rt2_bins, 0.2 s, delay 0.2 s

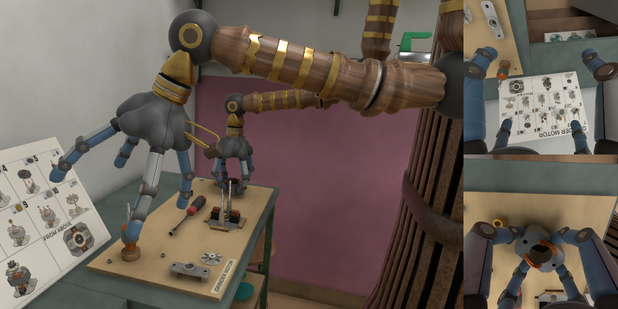R 498 -261 46, 0 1 -100, -73 69 1, 83, tips 0 -52 178, 37 0 178, 0 51 178, -36 0 178. L 523 343 247, 41 10 -91, -62 76 -20, 195, tips 0 107 180, 111 0 178, 0 -108 180, -111 0 178. Base. Camera 199 815 471, 26 -93 -27, -96 -29 4

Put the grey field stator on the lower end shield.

0 128 128 132 128 128 128 166 128 128 128 128 128 128 128 128 128 128 128 128 128 128 128 128 128 128 10 128 117 128 123 128 128 128 133 128 133 128 128 128 128 128
